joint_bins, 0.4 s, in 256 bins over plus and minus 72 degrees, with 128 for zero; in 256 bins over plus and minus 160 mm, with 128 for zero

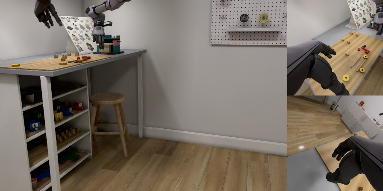R joints 7 8 70 34 -104 -135, 316 -282 864, 0 0 -100, -67 74 0, 44, tips 15 18 125, 23 76 125, 5 76 125, -11 40 66, -27 38 59. L joints -55 15 135 38 -46 -7, 161 199 1010, -12 -41 -90, -98 22 3, 96, tips 15 10 124, 26 -104 125, 5 -104 126, -11 -40 66, -27 -38 59. Torso joints 774. Base. Camera -988 1089 998, 56 -79 -24, -82 -58 -1

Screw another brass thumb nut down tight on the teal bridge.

128 128 128 128 128 128 116 128 128 128 128 128 128 128 128 128 128 128 128 128 128 128 128 128 128 128 128 128 255 128 128 128 128 128 128 128 128 128 128 128 128 128 128 128 128 94 131 142
